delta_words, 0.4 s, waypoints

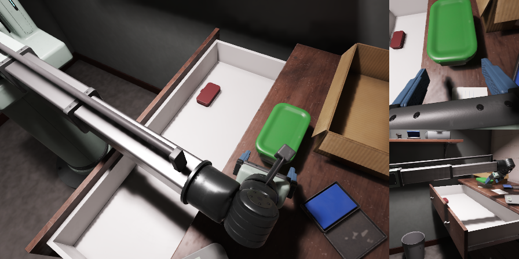R 125 531 226, 34 67 67, 89 0 -45, 94. Camera 757, -7 84 53, 100 9 0

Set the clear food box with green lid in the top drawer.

R right 24 down 46 away 45
